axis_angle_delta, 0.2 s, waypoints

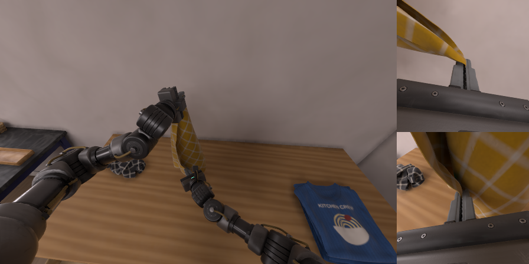R 596 128 959, 78 49 -39, 56 -82 10, 2. L 651 137 1369, 98 -13 -12, 15 20 97, 2. Base. Head 7 41. Camera 134 9 1649, 75 9 -66, 12 -99 0

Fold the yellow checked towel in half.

right position: -0.3 -8.5 3.1; rotation: -0.89 -0.28 -0.37 8.1; gripper: 0.0
left position: -0.6 2.4 -0.7; rotation: 0.55 0.68 0.49 4.4; gripper: 0.1
base: 0.0 0.0 0.0
